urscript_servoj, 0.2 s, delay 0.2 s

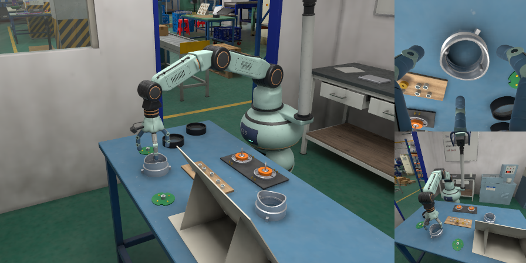R joints -11 59 46 0 71 117, 665 131 110, -1 1 -100, -27 -96 0, 115, tips 0 -65 147, 57 32 147, -56 33 147. Torso joints 312. Base. Camera 1127 1366 749, -44 -81 -39, -88 48 0
servoj([-0.1891, 1.0289, 0.8016, -0.0050, 1.2386, 2.0335])
rq_move(49)
set_thumb([0.000, -0.065, 0.147])
set_index([0.057, 0.032, 0.147])
set_middle([-0.056, 0.033, 0.147])
set_torso([0.312])
set_base([0.000, 0.000, 0.0000])

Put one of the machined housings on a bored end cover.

servoj([-0.1882, 1.0438, 0.7714, -0.0095, 1.2460, 2.0379])
set_thumb([0.000, -0.066, 0.147])
set_index([0.057, 0.033, 0.147])
set_middle([-0.056, 0.033, 0.146])
set_base([0.000, 0.000, -0.0001])
